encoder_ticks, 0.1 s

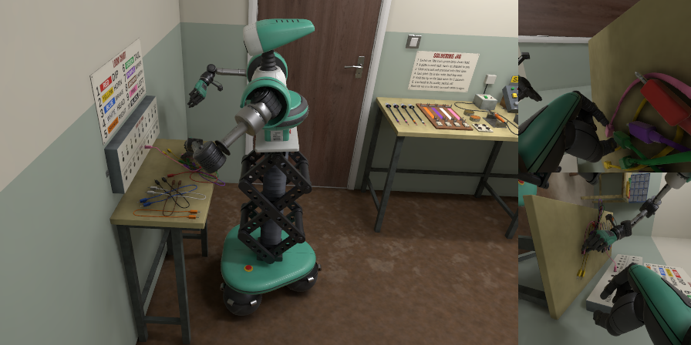R joints -24 68 26 112 121 -62 -128, 430 -317 980, 71 25 -66, -34 94 -1, 10, tips 15 29 124, 15 65 126, 6 44 74, -10 40 66, -22 39 60. L joints 57 39 -92 107 43 -18 -49, 419 -62 815, 68 -30 -67, 41 91 1, 11, tips 15 -28 125, 15 -65 126, 6 -43 74, -10 -40 67, -22 -39 60. Torso joints 290. Base. Camera 35 1625 1768, 1 -85 -52, -100 -3 4
1778,2817,2343,3321,3423,1344,590,10,15,29,124,15,65,126,6,44,74,-10,40,66,-22,39,60,2699,2486,997,3261,2536,1839,1487,11,15,-28,125,15,-65,126,6,-43,74,-10,-40,67,-22,-39,60,290,0,0,2048

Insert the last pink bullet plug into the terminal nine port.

1779,2817,2342,3321,3424,1345,589,10,15,29,124,15,64,126,6,43,74,-10,40,65,-21,39,60,2695,2483,994,3252,2533,1847,1484,11,15,-28,125,15,-65,126,6,-43,74,-10,-41,66,-21,-38,59,290,0,0,2048
